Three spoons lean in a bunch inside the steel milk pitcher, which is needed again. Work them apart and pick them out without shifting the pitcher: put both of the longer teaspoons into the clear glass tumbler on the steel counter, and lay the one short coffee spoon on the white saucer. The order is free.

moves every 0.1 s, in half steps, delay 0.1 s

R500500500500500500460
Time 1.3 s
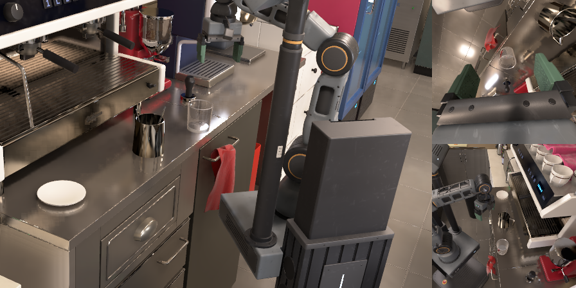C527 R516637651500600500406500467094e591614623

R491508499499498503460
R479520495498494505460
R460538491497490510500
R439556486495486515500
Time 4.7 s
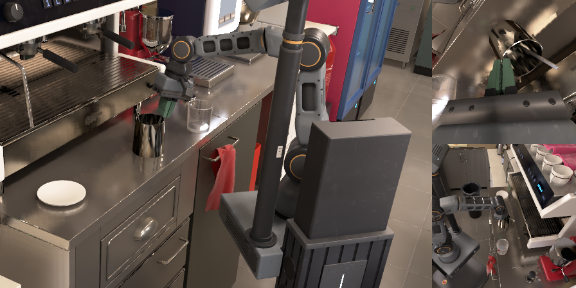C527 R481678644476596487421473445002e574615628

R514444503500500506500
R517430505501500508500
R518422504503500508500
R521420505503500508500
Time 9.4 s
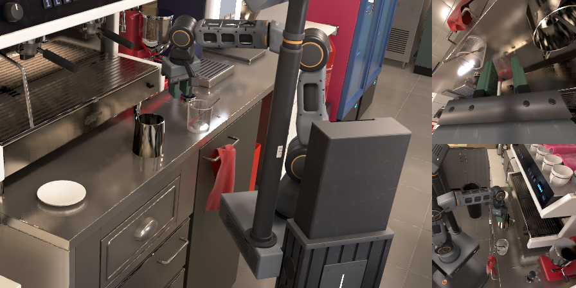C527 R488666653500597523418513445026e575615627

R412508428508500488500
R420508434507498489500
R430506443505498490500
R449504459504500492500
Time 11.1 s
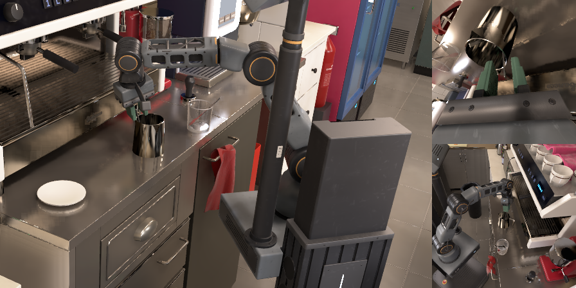C527 R464678635512595529421527446026e543626624

R501504502500500500497
hold
R500500500500500500474
hold
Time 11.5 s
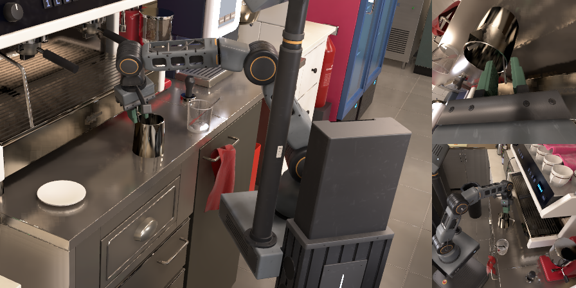C527 R464679636512595529421527446019e543626624

hold
hold
hold
hold
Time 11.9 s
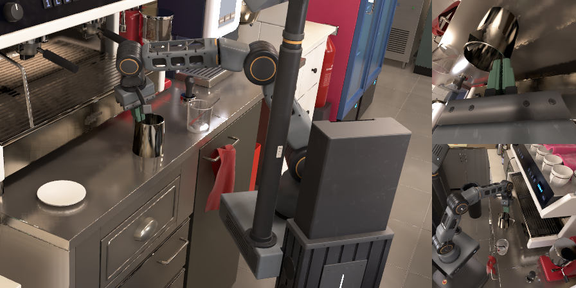C527 R464679636512595529421527446002e543626624

R499482498501500502500
R499462496501500504500
R500440494502500506500
R500424494503500508500
R497416492501500508500
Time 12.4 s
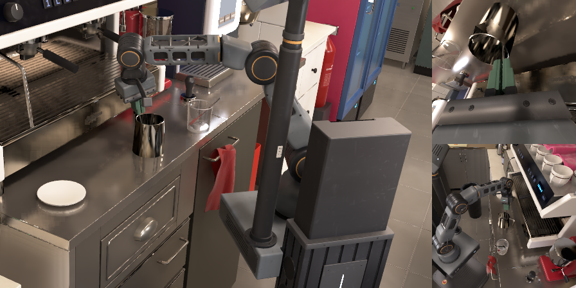C527 R464669635509595531420525446002e545625623

R500416496501500508500
R512424510501498508500
R529436532500494506500
R552466560499490503500
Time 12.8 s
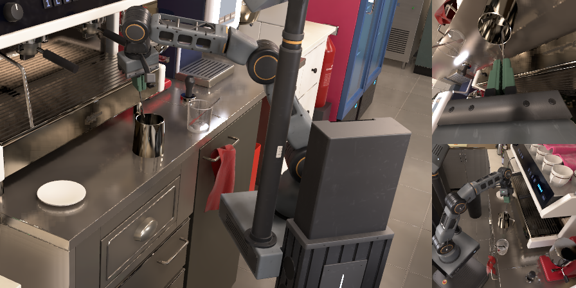C527 R466652636503595531419520445002e548623624

R567494582498486501500
R574508590497484499500
R576512591497484499500
R576512591497484499500
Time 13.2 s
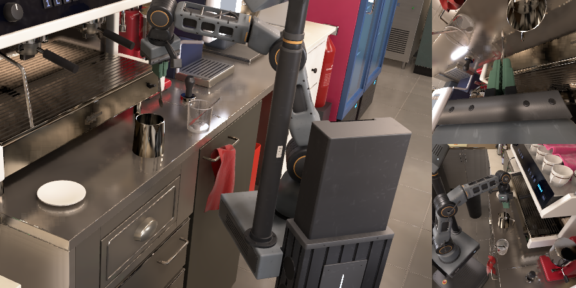C527 R480650653499596529425519436002e566616628

R576510589497484499500
R569510583497486499500
R559508572499488498500
R543506554499492498500
